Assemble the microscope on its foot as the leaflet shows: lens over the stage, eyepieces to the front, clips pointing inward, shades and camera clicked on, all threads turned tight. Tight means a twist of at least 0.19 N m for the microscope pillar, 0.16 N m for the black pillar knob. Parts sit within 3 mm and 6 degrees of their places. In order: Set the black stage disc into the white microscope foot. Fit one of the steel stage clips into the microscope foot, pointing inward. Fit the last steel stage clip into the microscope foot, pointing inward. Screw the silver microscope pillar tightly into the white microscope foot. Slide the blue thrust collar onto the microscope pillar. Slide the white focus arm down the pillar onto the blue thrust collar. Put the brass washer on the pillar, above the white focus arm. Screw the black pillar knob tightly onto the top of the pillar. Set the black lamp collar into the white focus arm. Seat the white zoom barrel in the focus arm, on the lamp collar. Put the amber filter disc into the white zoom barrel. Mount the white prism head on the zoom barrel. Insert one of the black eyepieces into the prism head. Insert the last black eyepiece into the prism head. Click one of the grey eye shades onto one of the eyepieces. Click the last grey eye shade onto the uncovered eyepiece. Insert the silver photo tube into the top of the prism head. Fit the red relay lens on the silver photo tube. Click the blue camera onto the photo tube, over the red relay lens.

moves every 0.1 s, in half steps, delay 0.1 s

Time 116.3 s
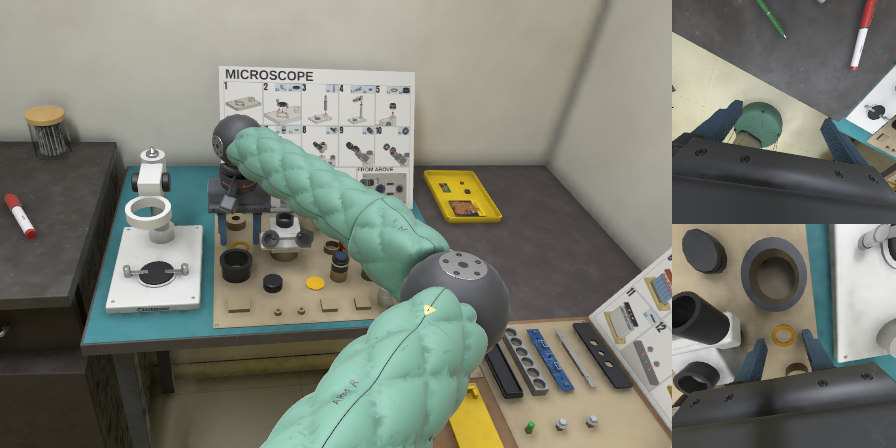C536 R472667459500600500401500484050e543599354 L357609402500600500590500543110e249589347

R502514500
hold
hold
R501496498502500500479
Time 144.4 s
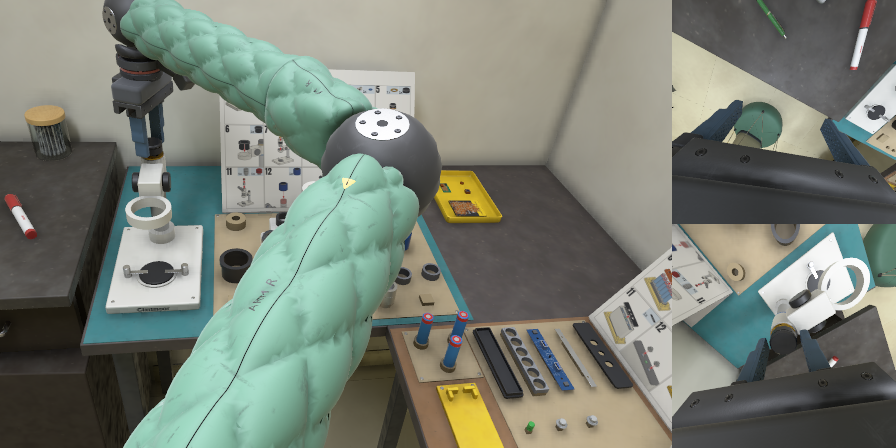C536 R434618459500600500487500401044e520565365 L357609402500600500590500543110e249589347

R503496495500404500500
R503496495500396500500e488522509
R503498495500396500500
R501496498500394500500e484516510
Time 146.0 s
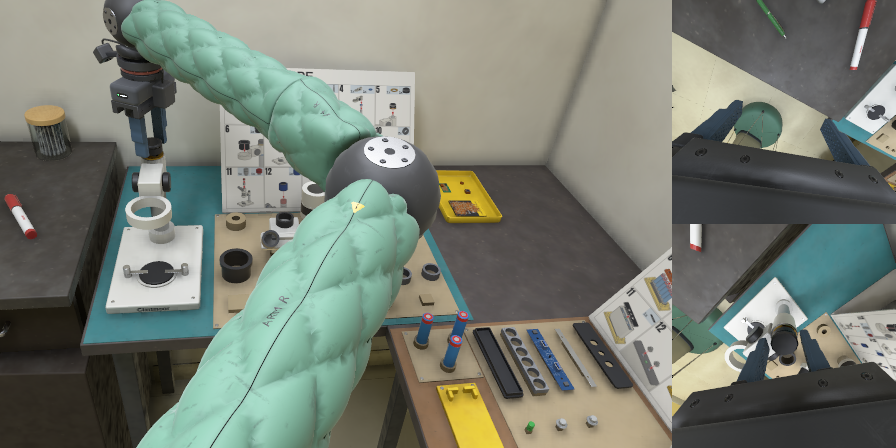C536 R435618459500600501520499598044e521573366 L357609402500600500590500543110e249589347

R502496500500394500500
R500496500500396500500e485516508
R501498498500396500500
R501498498500396500500e485514508
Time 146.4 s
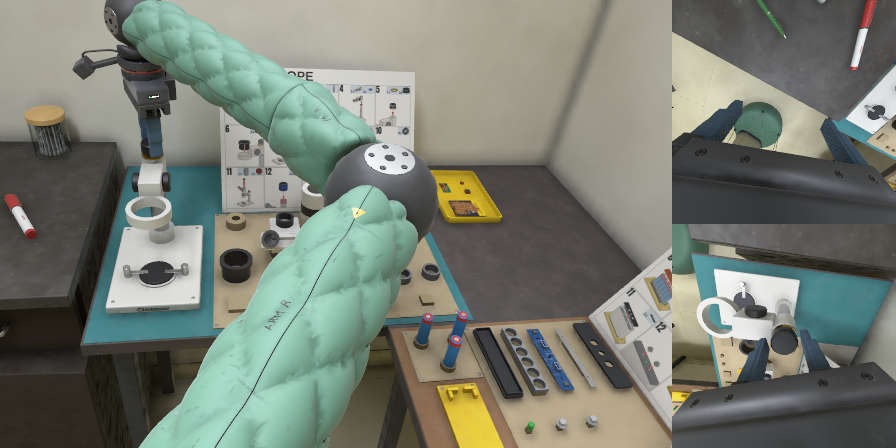C536 R435618459500600501435500576044e521575366 L357609402500600500590500543110e249589347

R502498500500394500500
R500496500502394500500e483510508
R500498498500392500500
R501494498500396500500e483510508
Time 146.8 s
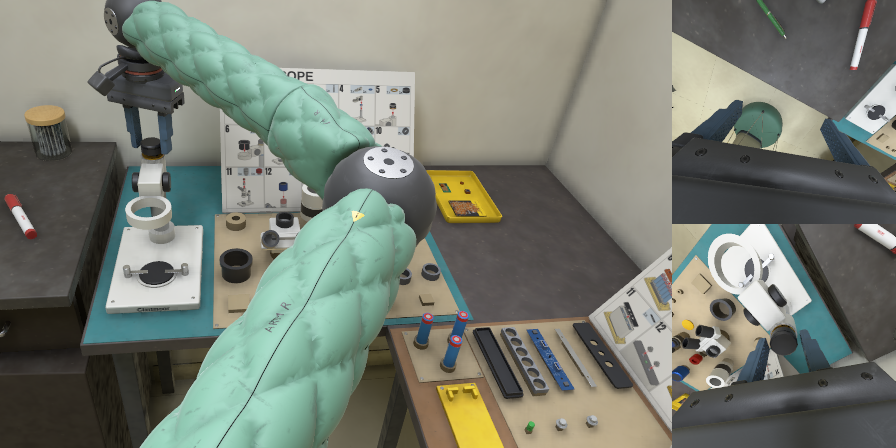C536 R435618459500600501401500516044e521576366 L357609402500600500590500543110e249589347

R501496498500418500500
R501496498500464502500
R501498498500492502500
hold
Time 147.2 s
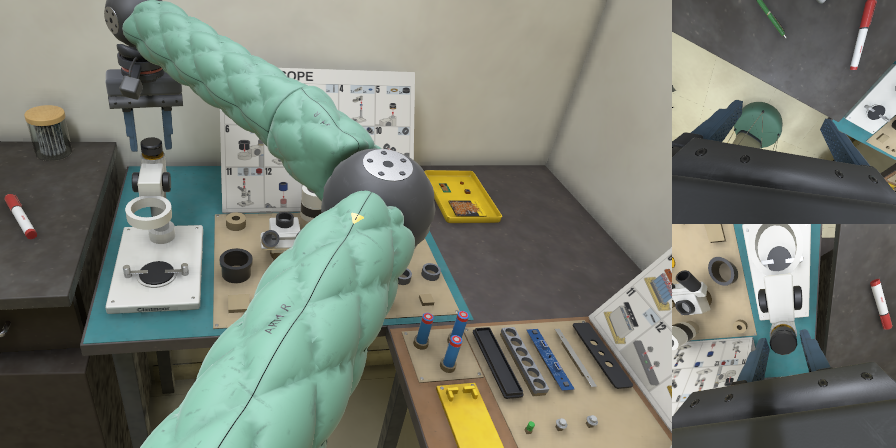C536 R435618459499600500405499469044e521577366 L357609402500600500590500543110e249589347

R501496498500500500485
hold
hold
hold
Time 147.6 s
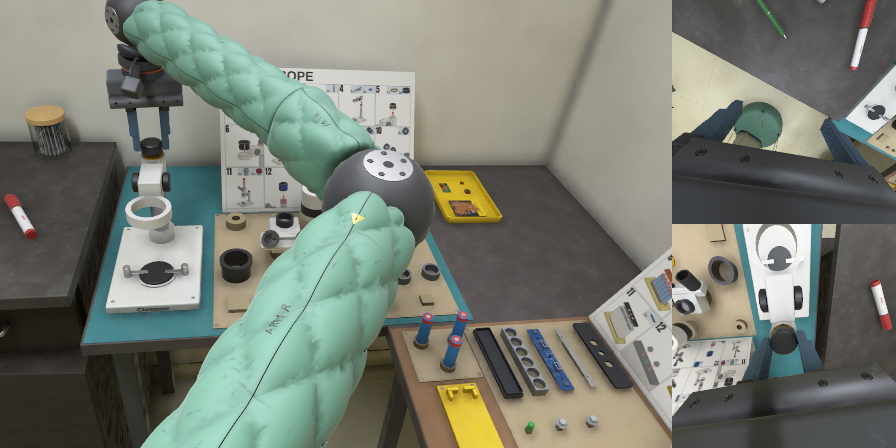C536 R435618459499600500405499469035e521577366 L357609402500600500590500543110e249589347

R501498498500524500500
R503498497500568500493e485506508
R503498497500596500504
R503498497500604500500e487500505
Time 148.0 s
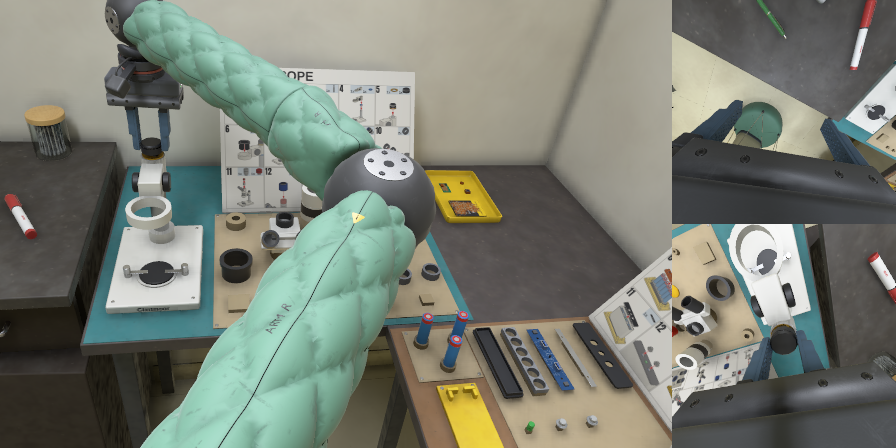C536 R435618460499600501401499512035e521576366 L357609402500600500590500543110e249589347

R503498495500604500500
R503498495500604500500e487502505
R503498495500606500500
R503498495500604500500e483502508
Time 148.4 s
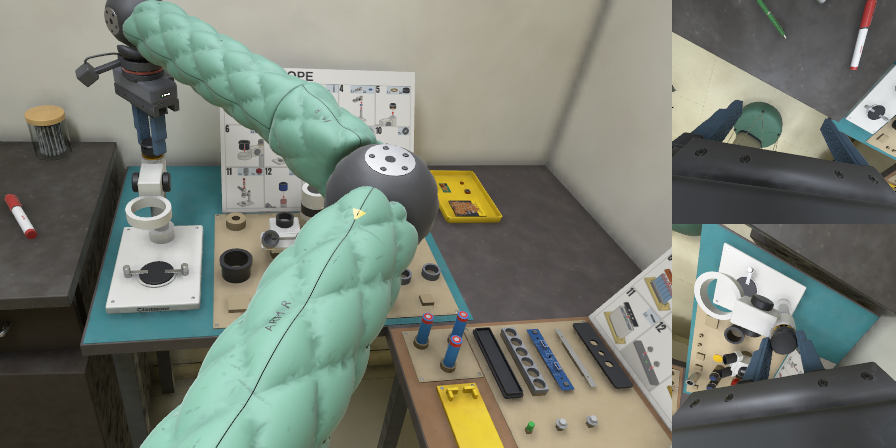C536 R435618459500600501440499580035e522575366 L357609402500600500590500543110e249589347

R503498495500604500500
R502498493500604500500e483500508
R502498493500606500500
R502498493500606500500e483502508
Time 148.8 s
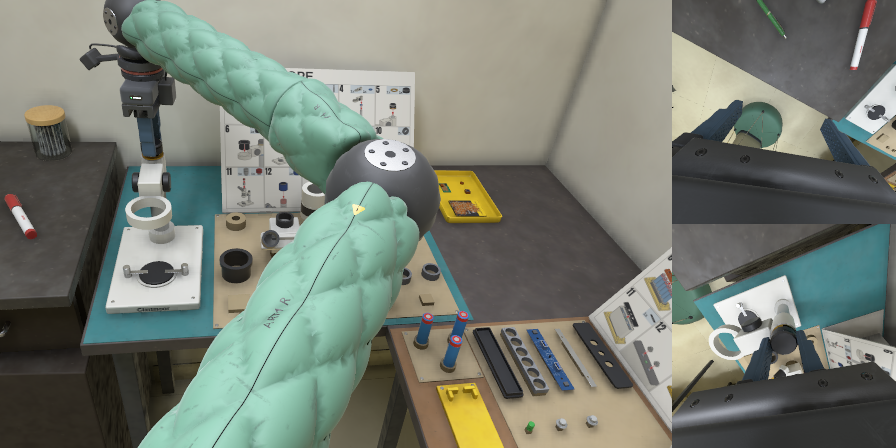C536 R435618459501600501506499600035e522573366 L357609402500600500590500543110e249589347

R501498494500604500500
R501498494500606500500e482502509
R501498494500606502500
R501498494500606502500e483500508
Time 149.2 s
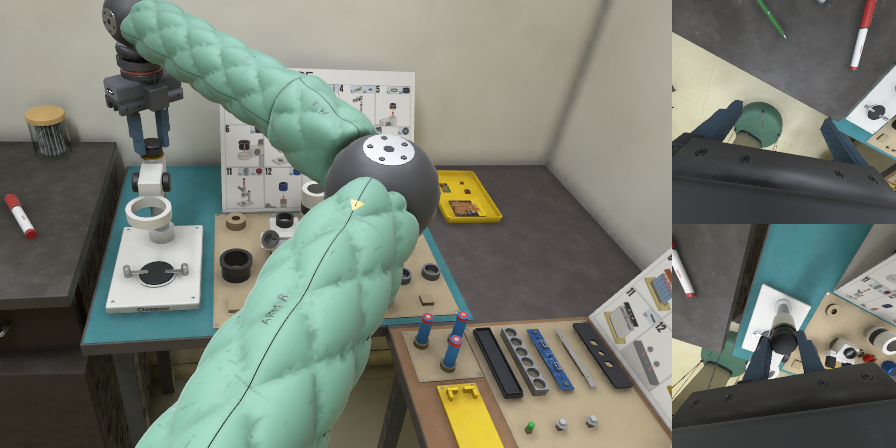C536 R435618459501600501582499557035e521572365 L357609402500600500590500543110e249589347

R501498494500606500500
R499498494498606500500e480502509
R499498496500606500500
R499498496500606500500e483500506
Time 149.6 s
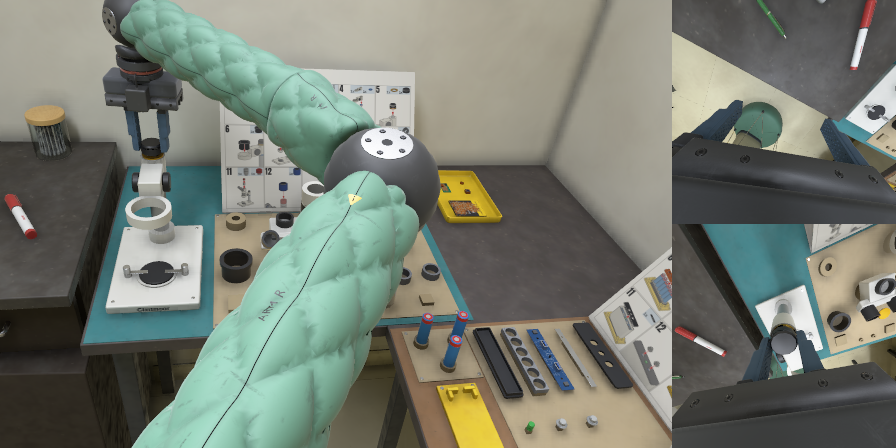C536 R435618459501600500598499481035e521570365 L357609402500600500590500543110e249589347

R499498496500606502500
R499498496500606502500e483500508
R499498496500604502500
R499498496500606502500e483500508
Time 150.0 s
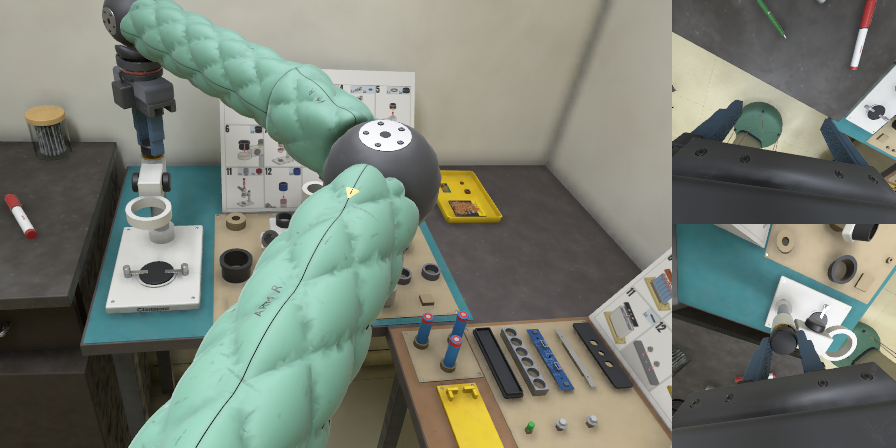C536 R435618459500600500562499422035e520568365 L357609402500600500590500543110e249589347

R500498498500606502500
R500498498500604502500e485500506
R501498498500582502500
R501498498500540500500
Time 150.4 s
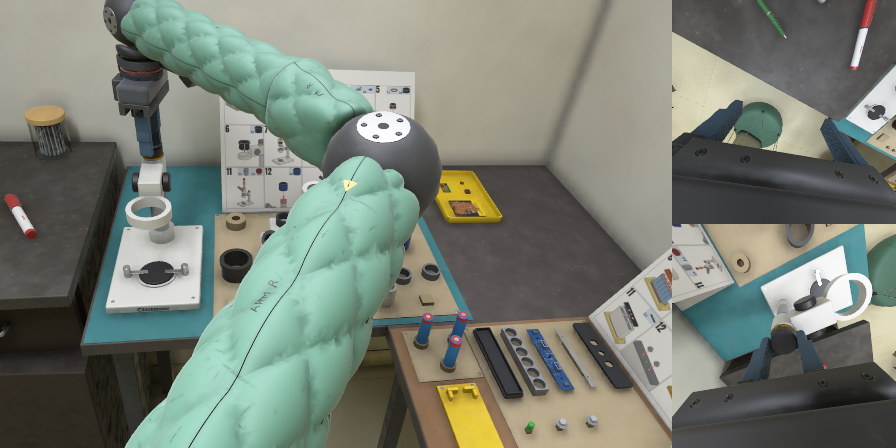C536 R434618459500600499483499401035e520565365 L357609402500600500590500543110e249589347

hold
hold
R501498496500500502510
hold
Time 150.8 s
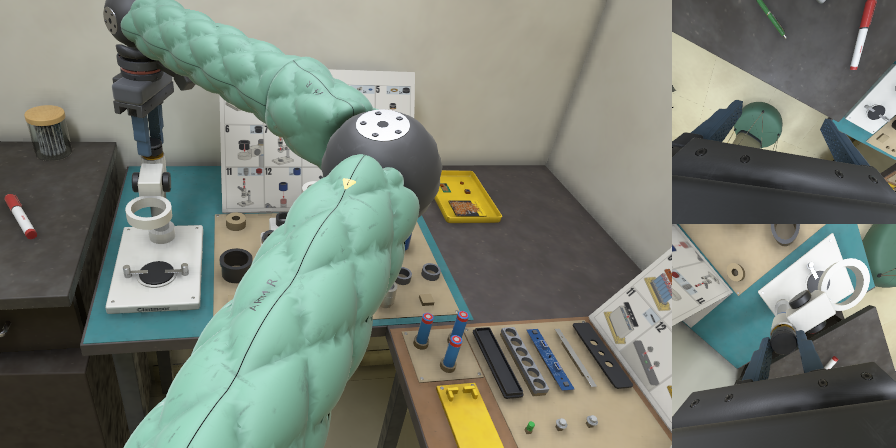C536 R434618459499600499479499402035e520565365 L357609402500600500590500543110e249589347

R501498496500500500500
hold
R501496498500492500500
R501496498500456500500
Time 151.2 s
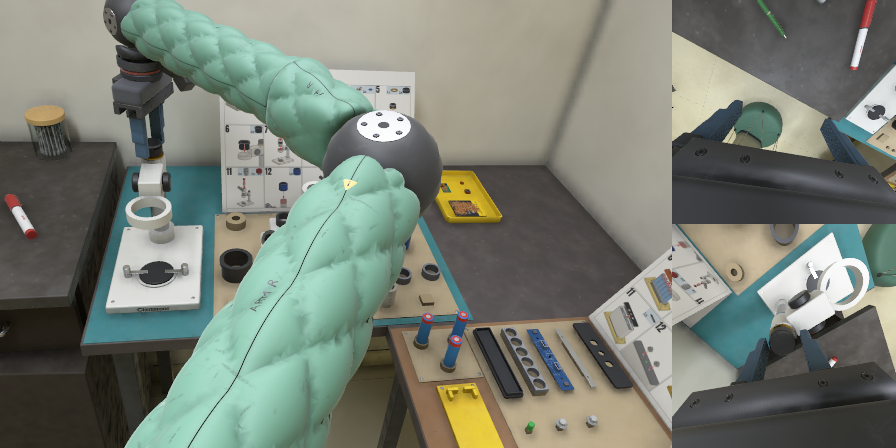C536 R434618459500600499480499402045e520565365 L357609402500600500590500543110e249589347

R501498498500416500500e484518510
R501498498500398500500
R501496496500396500500e486522510
R503496495500394500500
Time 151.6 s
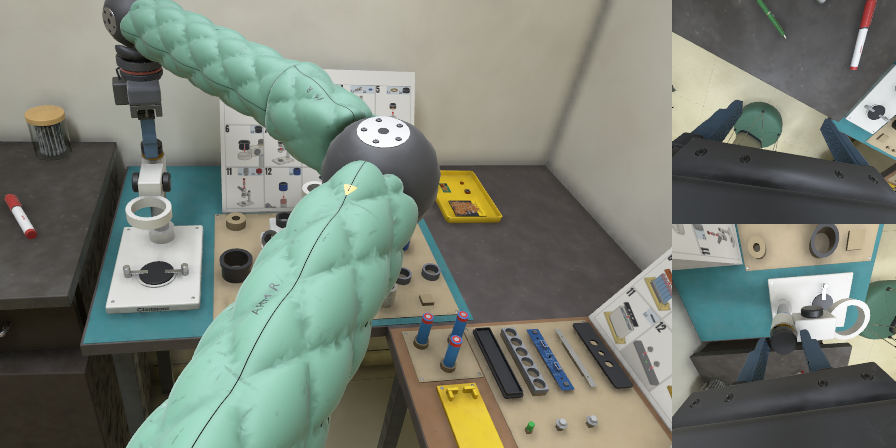C536 R434618459500600499541499409045e520567365 L357609402500600500590500543110e249589347

R503496497500392500500e487516507
R503498495500394500500
R501496496500394500500e487516507
R503498497500396500500
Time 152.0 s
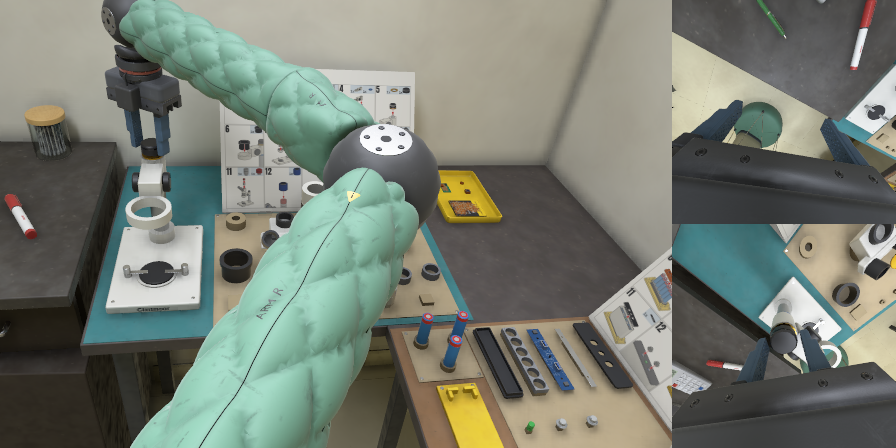C536 R434618458501600500597499478045e521570365 L357609402500600500590500543110e249589347

R503496497500398500500e486518510
R503498497500394500500
R503498497500392500500e487514507
R503498497500392500500
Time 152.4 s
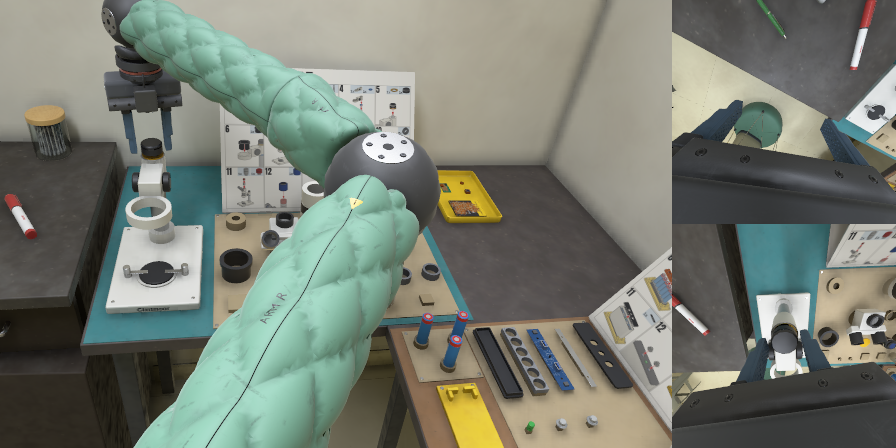C536 R435618459501600500589499545045e521571365 L357609402500600500590500543110e249589347

R502496500500394500500
R502498500500396500500e484518510
R504498499500396500500
R503496497500394500500e487512507
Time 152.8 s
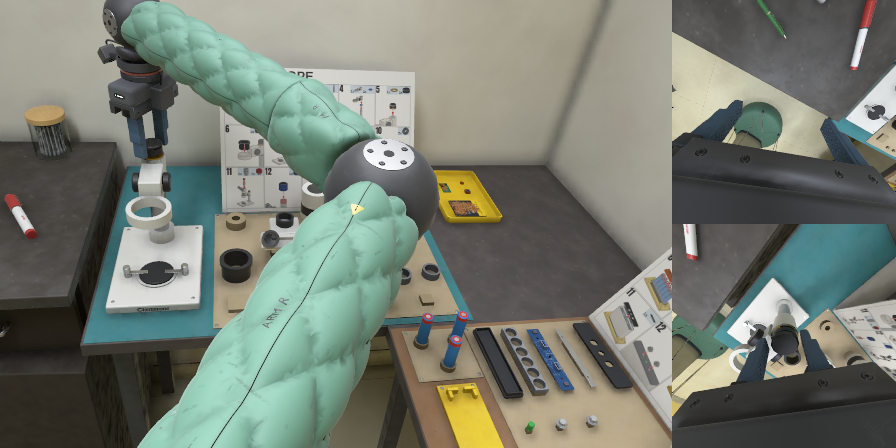C536 R435618459500600500519499598045e521574366 L357609402500600500590500543110e249589347

R501496498500394500500
R502494500502394500500e485510508
R502498500502396500500
R501498498500398500500
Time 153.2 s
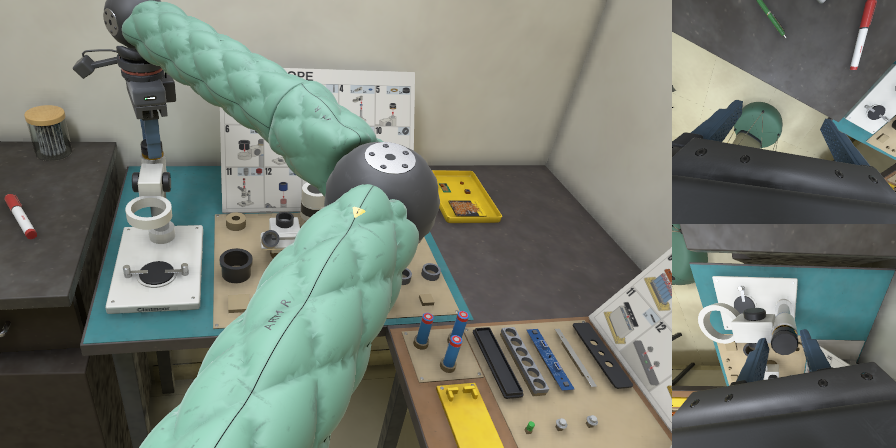C536 R435618459500600501442499582045e522575366 L357609402500600500590500543110e249589347

R501498498500396500500e484516510
R502498500500394500500
R500496500500392500500e482508509
R500498498500396500500
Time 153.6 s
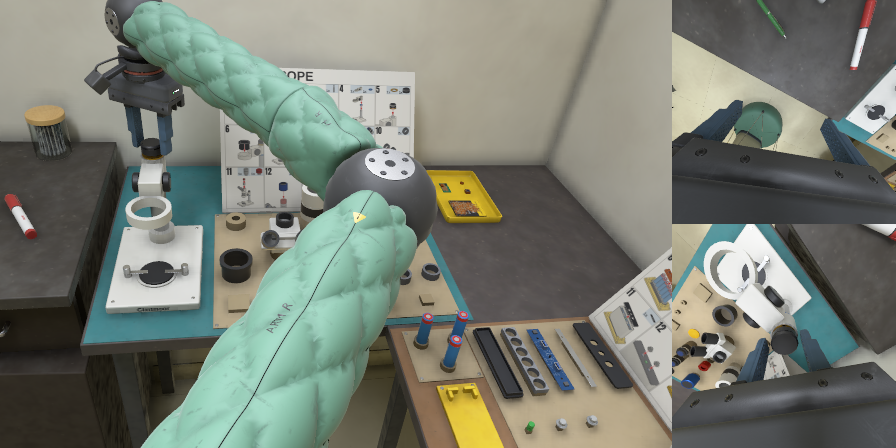C536 R435618459500600500403500525045e521576366 L357609402500600500590500543110e249589347

R500494498500404500500
R501498498500440500500
hold
R501496498500496502500
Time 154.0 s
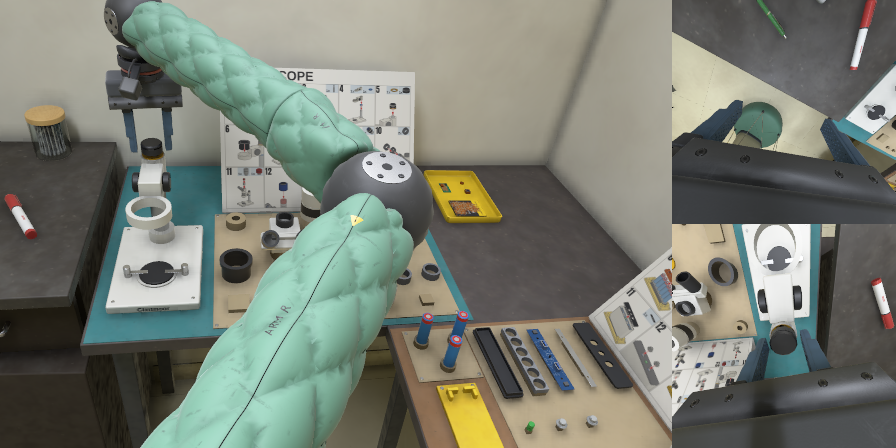C536 R435619459500600500405500469045e521577366 L357609402500600500590500543110e249589347

R501496496500500502484
hold
hold
hold
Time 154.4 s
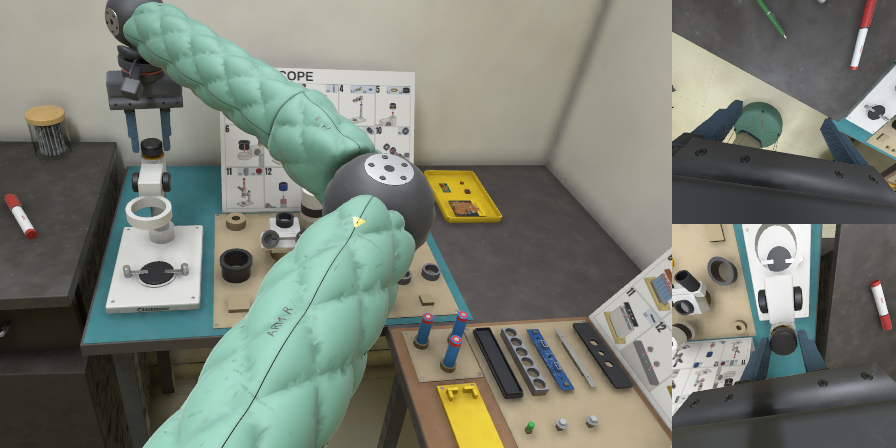C536 R435618459499600500405499469035e521578366 L357609402500600500590500543110e249589347

R501496498500508500500e485498506
R501496498500544500500e485496506
R503496497500584500493
R503496497500602500504
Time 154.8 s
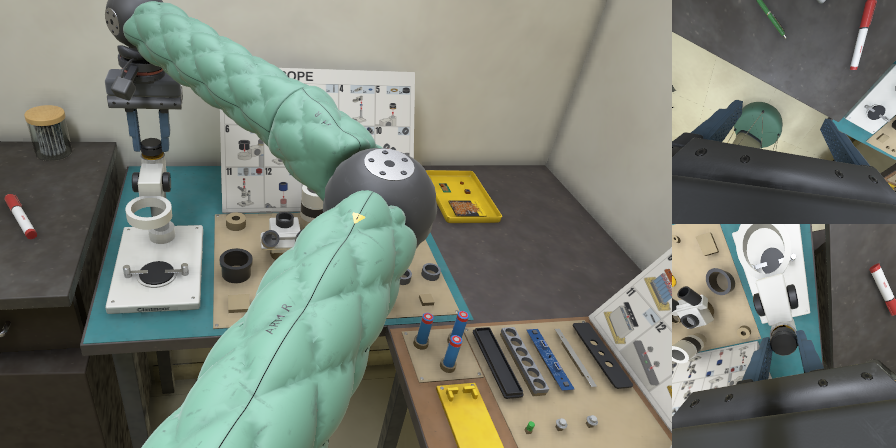C536 R435618459499600501400499502035e521576366 L357609402500600500590500543110e249589347

R503496497500604500500e483500508
R503496497500606500500
R503496497500606500500
R503496495500606500500e487500505
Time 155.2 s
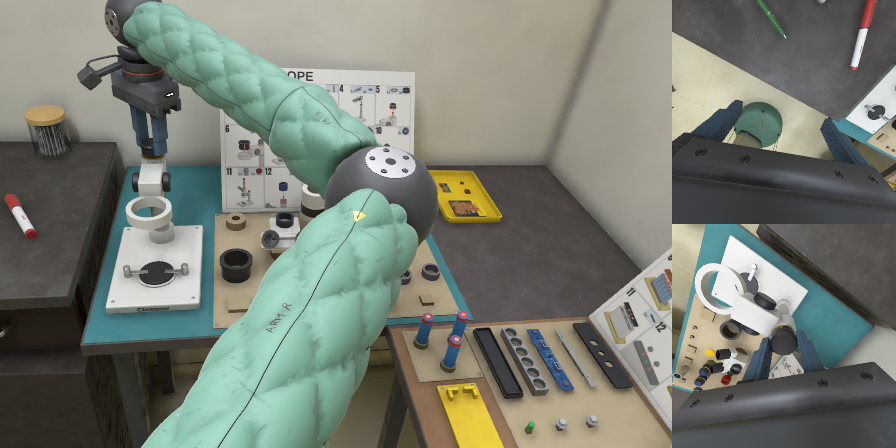C536 R435618459499600501425499566035e522575366 L357609402500600500590500543110e249589347

R503496495500604500500
R503498495500606500500e483502508
R503498495500606500500
R502498493498604500500e485502506
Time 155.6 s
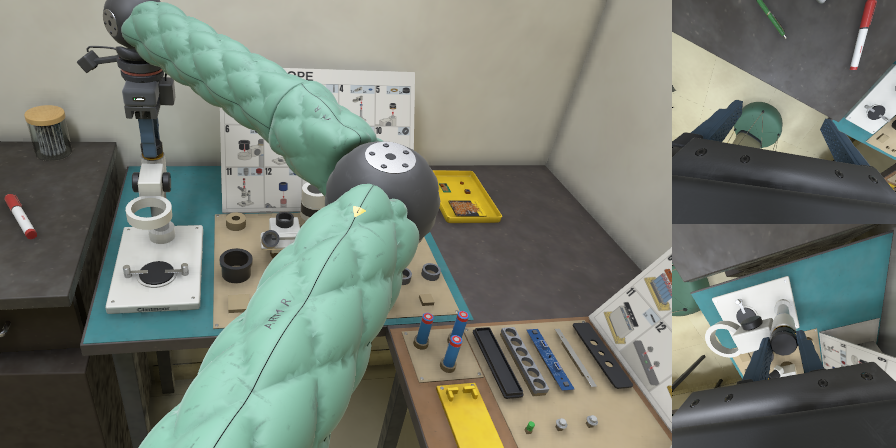C536 R435618459500600501496499600035e522574366 L357609402500600500590500543110e249589347

R502498493498602500500
R502498493500606500500e485500506
R502498493500608500500
R502498493498606500500e483498506
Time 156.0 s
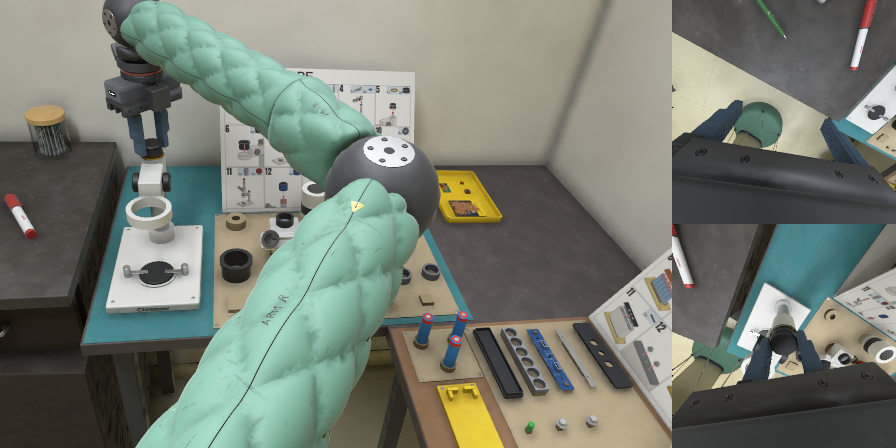C536 R435619459501600501576499565035e521572366 L357609402500600500590500543110e249589347

R500498492498604500500
R500498492500606500500
R501498494500604502500e483502508
R501498494499604502500
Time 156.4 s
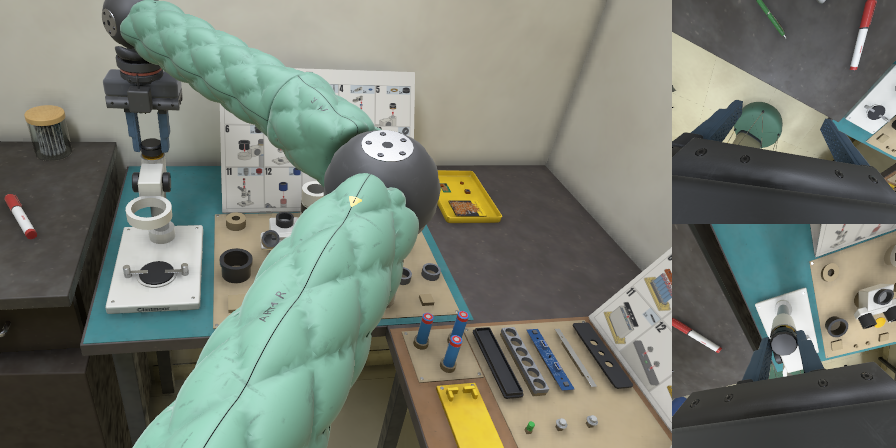C536 R435619459501600501600499490035e521570365 L357609402500600500590500543110e249589347

R499498494498604500500
R499498494499606502500e482500509
R499498494500606502500
R499498494500606502500
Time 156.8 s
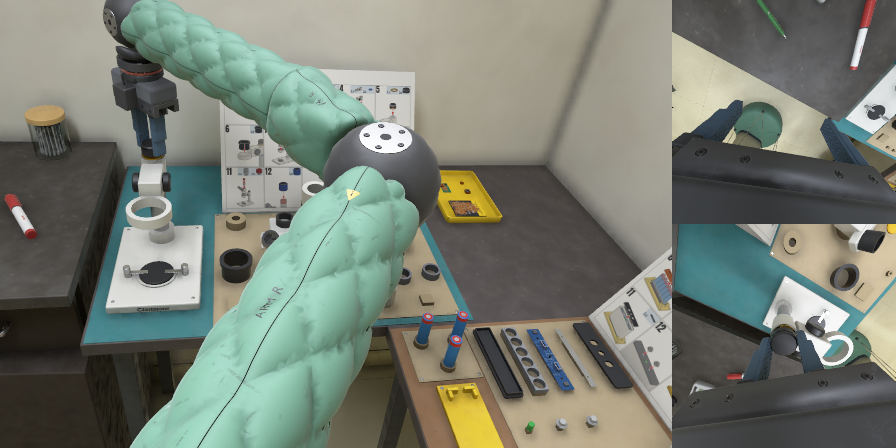C536 R435619459501600500562499421035e521568365 L357609402500600500590500543110e249589347

R499498496500606502500e483502508
R499498496500606502500
R499498496500596502500e483500508
R499498496500558502500
